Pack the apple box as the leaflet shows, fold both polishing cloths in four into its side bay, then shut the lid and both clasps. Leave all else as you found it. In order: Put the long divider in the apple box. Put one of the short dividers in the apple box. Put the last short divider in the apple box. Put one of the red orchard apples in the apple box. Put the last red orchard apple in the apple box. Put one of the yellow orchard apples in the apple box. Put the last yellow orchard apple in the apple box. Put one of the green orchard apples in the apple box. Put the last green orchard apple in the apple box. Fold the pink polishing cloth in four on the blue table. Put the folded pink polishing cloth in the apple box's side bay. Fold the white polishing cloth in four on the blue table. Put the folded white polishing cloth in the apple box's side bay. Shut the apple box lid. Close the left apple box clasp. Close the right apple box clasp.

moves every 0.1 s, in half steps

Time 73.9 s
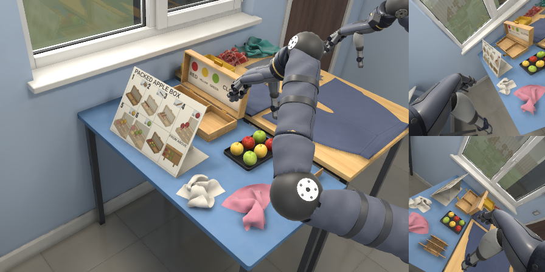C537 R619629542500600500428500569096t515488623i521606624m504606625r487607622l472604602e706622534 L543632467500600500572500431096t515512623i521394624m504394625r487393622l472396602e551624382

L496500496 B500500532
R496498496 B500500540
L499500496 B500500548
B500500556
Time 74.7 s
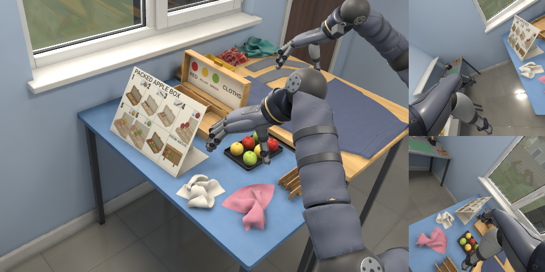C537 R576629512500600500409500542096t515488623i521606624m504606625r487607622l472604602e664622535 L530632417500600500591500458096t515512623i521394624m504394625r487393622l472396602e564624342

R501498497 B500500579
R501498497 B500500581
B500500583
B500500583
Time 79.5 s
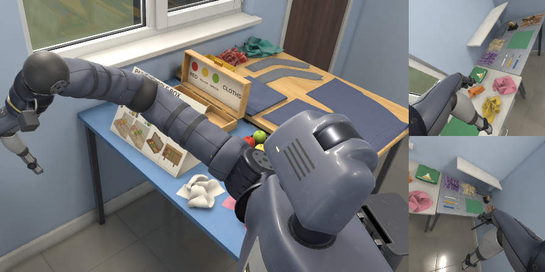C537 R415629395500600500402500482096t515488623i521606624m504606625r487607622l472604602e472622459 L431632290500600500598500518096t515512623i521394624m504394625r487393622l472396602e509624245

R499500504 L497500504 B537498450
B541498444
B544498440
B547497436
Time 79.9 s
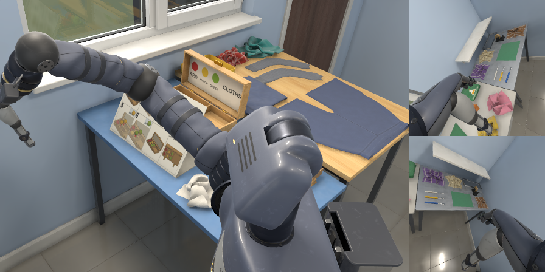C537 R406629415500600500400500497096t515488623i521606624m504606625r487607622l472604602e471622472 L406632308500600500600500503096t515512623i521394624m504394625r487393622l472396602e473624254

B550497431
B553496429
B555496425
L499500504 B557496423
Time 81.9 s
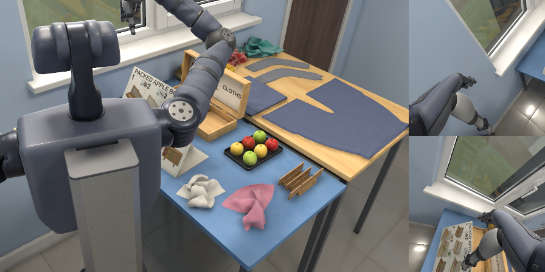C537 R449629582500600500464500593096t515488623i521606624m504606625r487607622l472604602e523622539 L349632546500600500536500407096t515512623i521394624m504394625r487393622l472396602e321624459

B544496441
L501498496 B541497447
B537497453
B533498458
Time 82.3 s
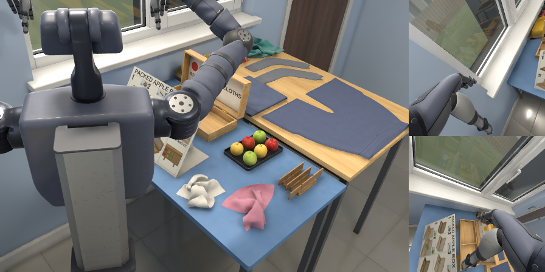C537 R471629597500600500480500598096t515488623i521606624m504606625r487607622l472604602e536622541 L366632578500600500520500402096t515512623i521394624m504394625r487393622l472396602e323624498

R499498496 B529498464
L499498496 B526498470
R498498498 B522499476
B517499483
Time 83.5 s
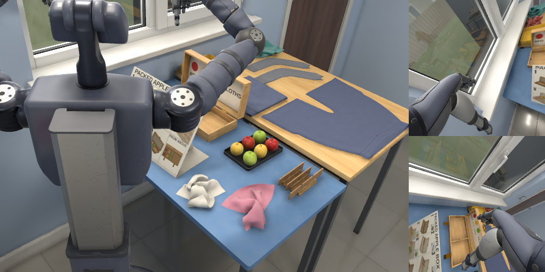C537 R485629606500600500491500600096t515488623i521606624m504606625r487607622l472604602e545622544 L379632600500600500509500400096t515512623i521394624m504394625r487393622l472396602e329624529

E424443
E418438
R502500498 E434451
L502500500
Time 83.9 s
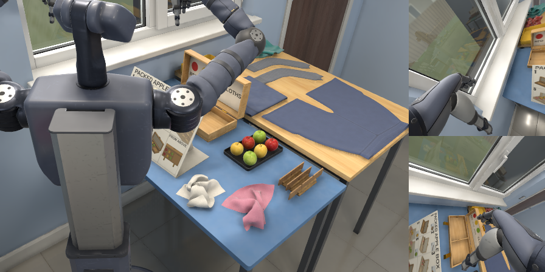C537 R486629606500600500492500600096t515488623i521606624m504606625r487607622l472604602e546622543 L379632600500600500508500400096t515512623i521394624m504394625r487393622l472396602e329624529

R500500500
R498500501 L498500501
hold
hold
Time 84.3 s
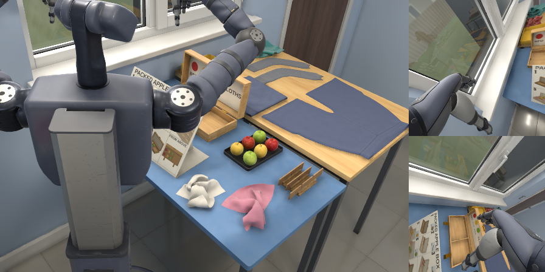C537 R486629606500600500492500600096t515488623i521606624m504606625r487607622l472604602e546622543 L379632600500600500508500400096t515512623i521394624m504394625r487393622l472396602e329624529

hold
hold
B501500497
B504500489
L502500499 B508500476
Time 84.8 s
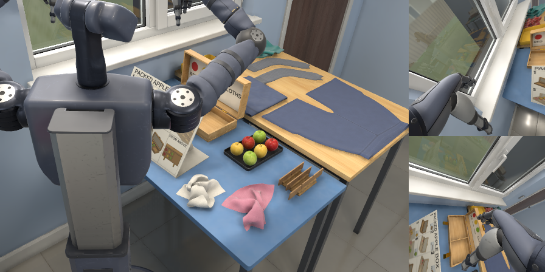C537 R487629605500600500493500600096t515488623i521606624m504606625r487607622l472604602e547622543 L381632601500600500507500400096t515512623i521394624m504394625r487393622l472396602e330624532

R505500502 L505500502 B512500465
R508502504 B516499455
L506500504 B520499446
L505500502 B523499439
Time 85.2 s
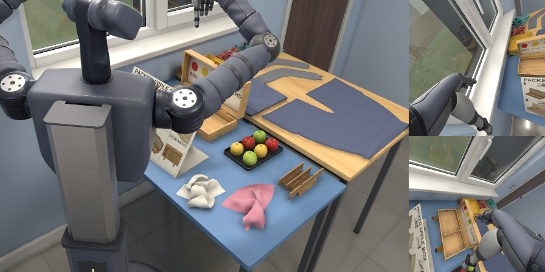C537 R508629604500600500507500600096t515488623i521606624m504606625r487607622l472604602e558622533 L402632615500600500493500400096t515512623i521394624m504394625r487393622l472396602e341624554

B524499433
R502500499 B525499428
L502500499 B526498425
B526498424
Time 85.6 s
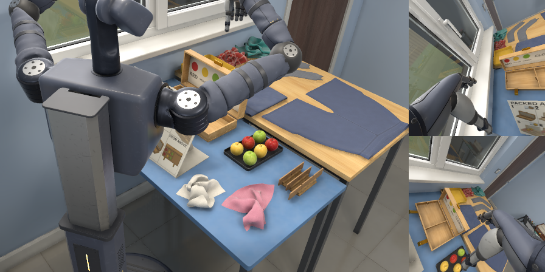C537 R538629598500600500529500596096t515488623i521606624m504606625r487607622l472604602e571622518 L437632631500600500471500404096t515512623i521394624m504394625r487393622l472396602e364624584

B525498427
B523499433
B521499439
B518499446
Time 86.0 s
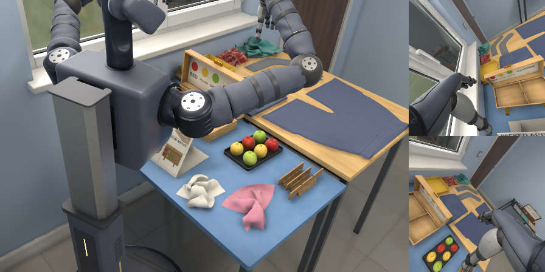C537 R565629586500600500548500588096t515488623i521606624m504606625r487607622l472604602e581622500 L473632639500600500452500412096t515512623i521394624m504394625r487393622l472396602e392624608

R496498499 B514499455
L497498498 B510499467
B506499479
R494498501 B503499489
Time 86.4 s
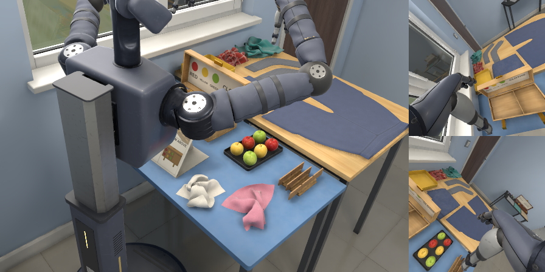C537 R577629578500600500556500583096t515488623i521606624m504606625r487607622l472604602e584622491 L490632640499600500444500417096t515512623i521394624m504394625r487393622l472396602e407624617

L493498500 B500500491
R494498501 L494500501 B499500483
R499498497 B500500471
R506500494 B500500460
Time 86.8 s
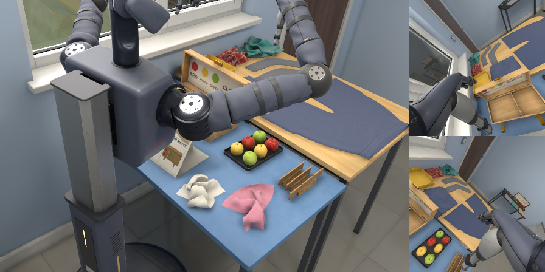C537 R579628572500600500560500580096t515488623i521606624m504606625r487607622l472604602e584622485 L496632638500600500440500420096t515512623i521394624m504394625r487393622l472396602e412624619

L509500496 B500500452
B500499444
R499498497 B500499437
L498498499 B499499431
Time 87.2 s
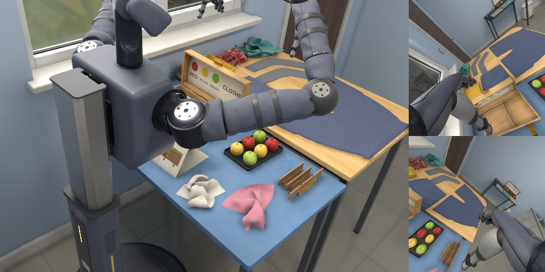C537 R592629550500600500572500569096t515488623i521606624m504606625r487607622l472604602e581622464 L520632629500600500428500431096t515512623i521394624m504394625r487393622l472396602e434624624

B499499426
L501498496 B500499422
R501500496 B500499420
B499499420
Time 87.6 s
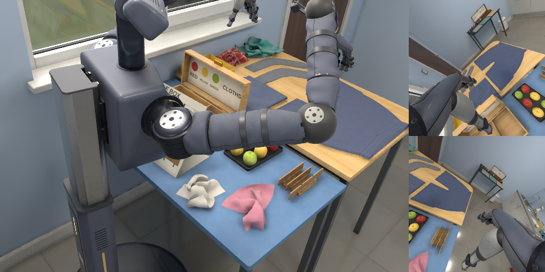C537 R600629520500600500585500553096t515488623i521606624m504606625r487607622l472604602e571622434 L546632612500600500415500447096t515512623i521394624m504394625r487393622l472396602e465624624

B499499421
B499499423
B499499427
B499499432
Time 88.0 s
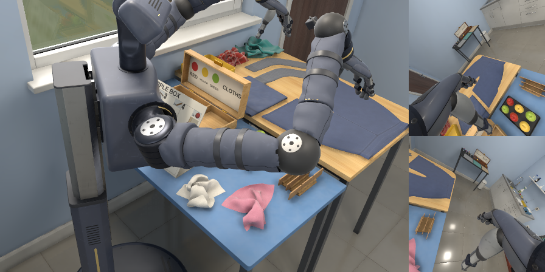C537 R602629480500600500595500530096t515488623i521606624m504606625r487607622l472604602e554622408 L574632583500600500405500470096t515512623i521394624m504394625r487393622l472396602e494624617

B500499439
B500499447
R499500504 L498500502 B499499456
B499499465
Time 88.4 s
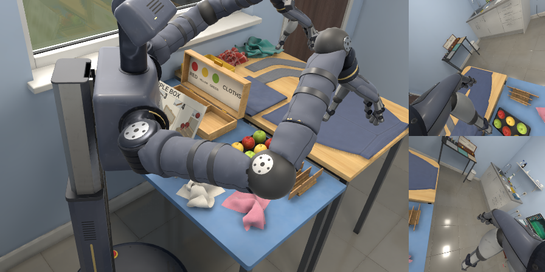C537 R599629457500600500599500515096t515488623i521606624m504606625r487607622l472604602e539622392 L586632563500600500401500485096t515512623i521394624m504394625r487393622l472396602e515624608

B499499474
L497500505 B499499485
R501500504
hold
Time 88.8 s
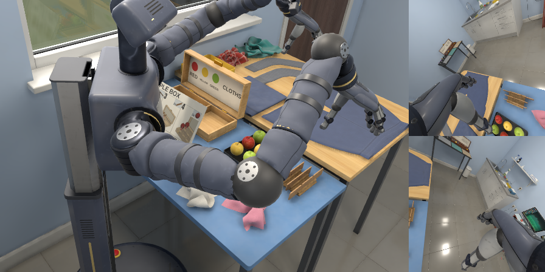C537 R596629448500600500600500508096t515488623i521606624m504606625r487607622l472604602e534622388 L590632554500600500400500492096t515512623i521394624m504394625r487393622l472396602e520624605

hold
hold
hold
E501500
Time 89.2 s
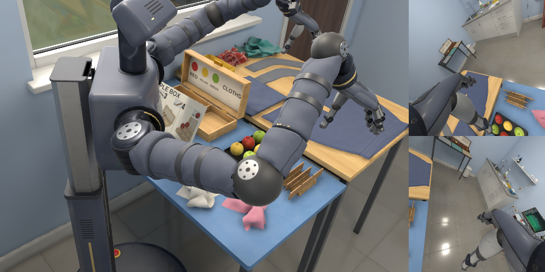C537 R596629448500600500600500509096t515488623i521606624m504606625r487607622l472604602e534622388 L590632555500600500400500491096t515512623i521394624m504394625r487393622l472396602e520624605

E513500
E539500
E573500
E605500
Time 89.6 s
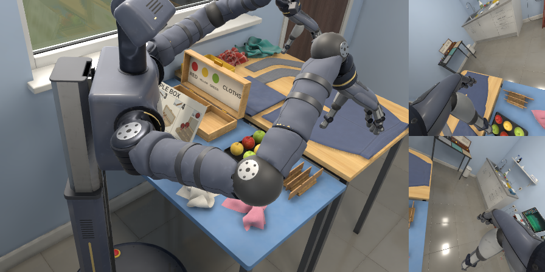C537 R596629448500600500600500509096t515488623i521606624m504606625r487607622l472604602e534622388 L590632555500600500400500491096t515512623i521394624m504394625r487393622l472396602e520624605

E628500
E636500
E629500
E608500
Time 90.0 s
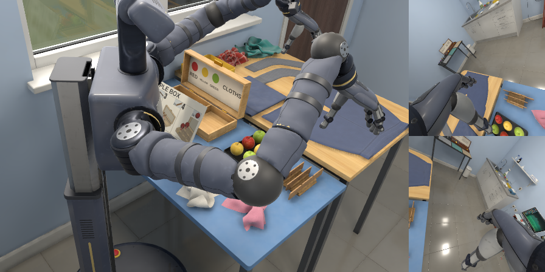C537 R596629448500600500600500509096t515488623i521606624m504606625r487607622l472604602e534622388 L590632555500600500400500491096t515512623i521394624m504394625r487393622l472396602e520624605

E575500
hold
hold
hold
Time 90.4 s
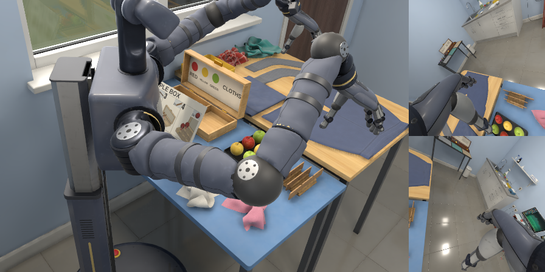C537 R596629448500600500600500509096t515488623i521606624m504606625r487607622l472604602e534622388 L590632555500600500400500491096t515512623i521394624m504394625r487393622l472396602e520624605

hold
hold
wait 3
Li501500500r500508501l500501501
Li502500500m501500500r500538496l502520507
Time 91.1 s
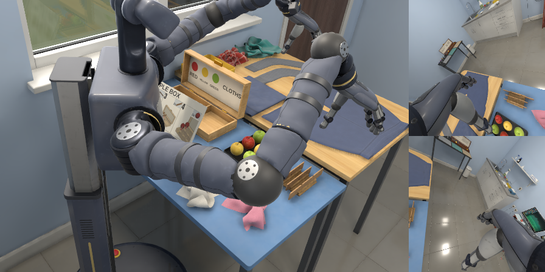C537 R596629448500600500600500509096t515488623i521606624m504606625r487607622l472604602e534622388 L590632555500600500400500491096t515512623i522395624m504394625r487399622l472397603e520624605

Li502500500m502500500r502562471l505552498
Lr502552451l507562471
Lr503524452l505539452
Ll502512463
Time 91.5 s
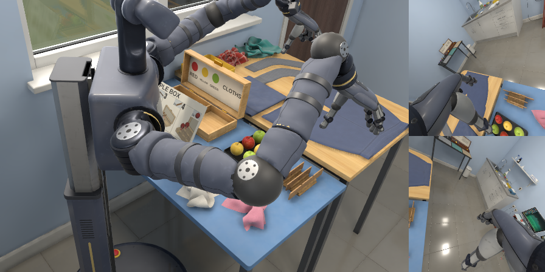C537 R596629448500600500600500509096t515488623i521606624m504606625r487607622l472604602e534622388 L590632555500600500400500491096t515512623i523394624m506394625r490460575l479462577e520624605

Ll500499484
Ll501500497
L505516496500504500500t500492501i500511501m500508500r500500499l500499498
L513546490500512500500t500488501i500515501m500512500
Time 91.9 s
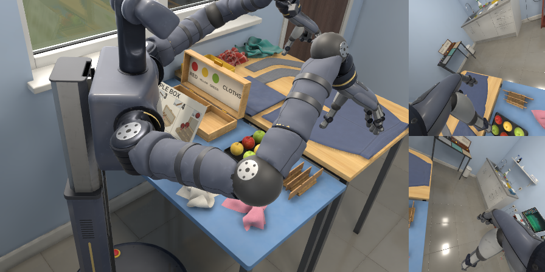C537 R596629448500600500600500509096t515488623i521606624m504606625r487607622l472604602e534622388 L591634554500600500400500494092t515507624i523402626m506399625r490460566l479461561e520625605

L518570486500518500500t500487501i501513500m500512500
L521578486500520500500t500488500i501511500m500512500
L522576484500520500500t500487500i500512500m500512500
L520574483500520500500t500488500i500512500m500512500
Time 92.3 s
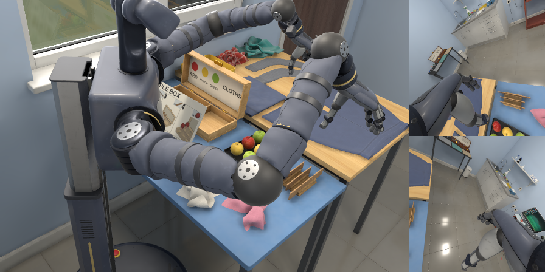C537 R596629448500600500600500509096t515488623i521606624m504606625r487607622l472604602e534622388 L595651551500600501400500509060t515491624i524418625m506415625r490460566l478461560e521634607

L520574483498518499500t500488500i500512500m500512500e501534506
L520576483498518499500t500490500i500512500m500512500
L521576486500520500500t500491500i500507500m500512500
L521576486500520500500t500491500i500505500m500505500
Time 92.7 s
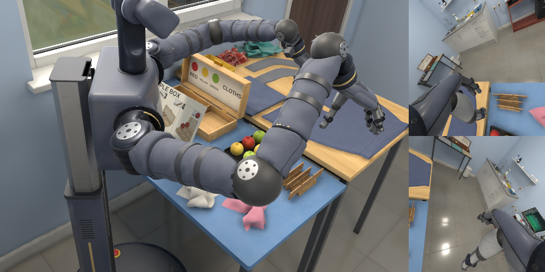C537 R596629448500600500600500509096t515488623i521606624m504606625r487607622l472604602e534622388 L599665547499600500402499521036t515480624i524431625m506428625r490460566l478461560e522642607

L522574484498520499500t500497500i500503500m500505500
L520574483498518499500t500496500
L520574483500518500500t500497499i500502499m500503499
L520574483501520498500t501488497i499506498m500506498r500500498l501500498
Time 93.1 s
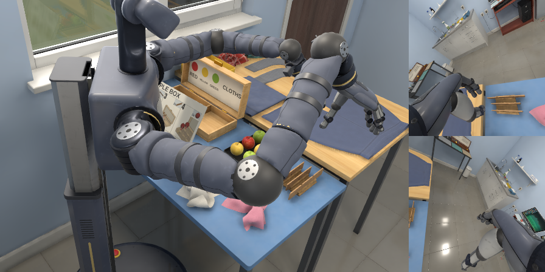C537 R596629448500600500600500509096t515488623i521606624m504606625r487607622l472604602e534622388 L604683543499600500407499537024t515473624i524435625m506434625r490460566l478461560e523650605

L520576483501520498500t500497500i500502500m500502500r499500500l501500499e508528489
L519576484498518499500t500493498i499503499m500504499r500500498l500500498
L519574484498518499500t499505501i500497501m500497501r500500501l500500501
L521574486500520500500
